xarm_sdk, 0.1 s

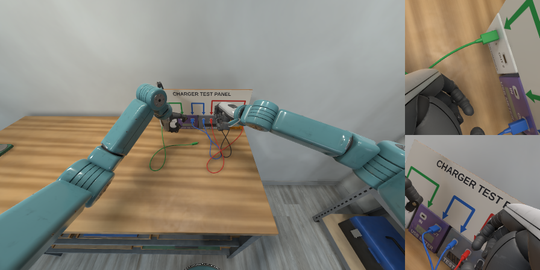R 613 -57 129, 28 34 -90, 91 19 36, 11, tips 18 28 106, 17 65 108, 6 44 74. L 648 85 91, 48 -70 -53, 7 -57 82, 11, tips 18 -29 106, 18 -65 108, 6 -43 74. Base. Head 0 43. Camera 169 0 472, 73 0 -68, 0 -100 0
right.set_servo_cartesian([612.7, -57.3, 128.8, 158.4, -14.8, 107.8])
right.set_gripper_position(100)
right.move_thumb(17.5, 28.4, 106.3)
right.move_index(17.5, 65.4, 108.0)
right.move_middle(6.0, 43.9, 74.2)
left.set_servo_cartesian([648.0, 84.6, 91.4, 123.1, -13.1, 26.1])
left.set_gripper_position(95)
left.move_thumb(17.6, -28.5, 106.1)
left.move_index(17.9, -65.1, 107.9)
left.move_middle(5.8, -43.5, 74.1)
base.move(0.0, 0.0, 0.0)
head.move(0.0, 43.0)

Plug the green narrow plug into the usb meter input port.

right.set_servo_cartesian([612.9, -57.3, 128.8, 158.4, -14.8, 107.8])
right.set_gripper_position(102)
right.move_thumb(17.5, 28.8, 107.1)
right.move_index(17.5, 65.4, 108.1)
right.move_middle(5.7, 43.4, 74.1)
left.set_servo_cartesian([638.9, 86.9, 88.0, 127.9, -16.3, 16.9])
left.set_gripper_position(94)
left.move_thumb(17.5, -28.3, 106.1)
left.move_index(17.8, -65.1, 107.8)
left.move_middle(5.8, -43.5, 74.0)
base.move(0.0, 0.1, 0.0)
